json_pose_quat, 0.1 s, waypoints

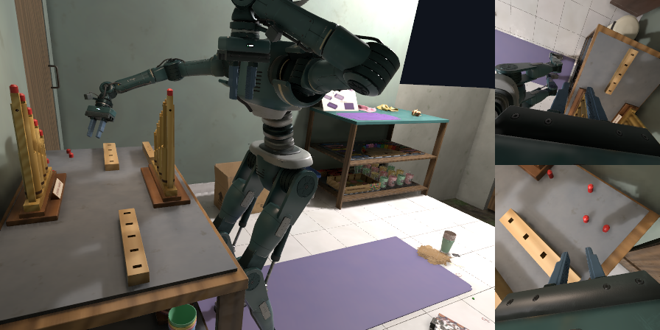R 568 -465 84, 38 43 -82, 74 -67 0, 31. L 316 316 364, 0 0 -100, 100 2 -1, 31. Base. Camera 688 971 456, -50 -80 -33, -86 50 8
{"right": {"position": [0.568, -0.465, 0.084], "rotation": [0.123, -0.871, -0.388, -0.274], "gripper": 0.031}, "left": {"position": [0.316, 0.316, 0.364], "rotation": [0.000, -0.699, -0.716, 0.003], "gripper": 0.031}, "base": [0.000, 0.000, 0.000]}

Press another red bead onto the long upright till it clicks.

{"right": {"position": [0.568, -0.465, 0.083]}, "left": {"position": [0.316, 0.315, 0.364], "rotation": [0.002, -0.702, -0.712, -0.001]}, "base": [-0.013, -0.042, 0.149]}
